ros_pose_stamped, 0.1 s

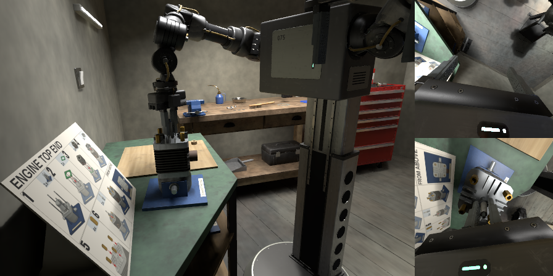R 572 -100 225, 0 0 -100, -97 -23 0, 20. L 485 407 427, 0 0 -100, 0 100 0, 110. Base. Camera 848 605 425, -48 -83 -30, -86 51 -4
right_pose: {position: {x: 0.5719, y: -0.0999, z: 0.2251}, orientation: {x: 0.785, y: -0.620, z: -0.002, w: 0.001}}
right_gripper: {position: 0.0196}
left_pose: {position: {x: 0.4854, y: 0.4074, z: 0.4270}, orientation: {x: 0.000, y: 1.000, z: 0.000, w: 0.001}}
left_gripper: {position: 0.1100}
base: {forward: 0.0000, left: 0.0000, turn_left: 0.000}

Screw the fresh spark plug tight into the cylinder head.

right_pose: {position: {x: 0.5713, y: -0.1004, z: 0.2270}, orientation: {x: 0.610, y: -0.792, z: -0.002, w: 0.001}}
right_gripper: {position: 0.0000}
left_pose: {position: {x: 0.4848, y: 0.4074, z: 0.4272}, orientation: {x: 0.000, y: 1.000, z: 0.000, w: 0.001}}
